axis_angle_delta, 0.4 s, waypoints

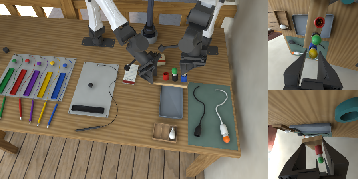R 346 48 77, 34 73 -60, -94 23 -26, 53. L 345 177 162, 29 16 -94, -94 22 -26, 37. Camera 913 58 897, -51 -9 -85, -13 99 -3

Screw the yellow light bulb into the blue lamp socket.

right position: 0.0 0.0 0.0; rotation: -0.62 -0.30 -0.72 0.1; gripper: 4.3
left position: -0.1 0.0 0.0; rotation: -0.92 -0.25 0.31 0.1; gripper: 3.4
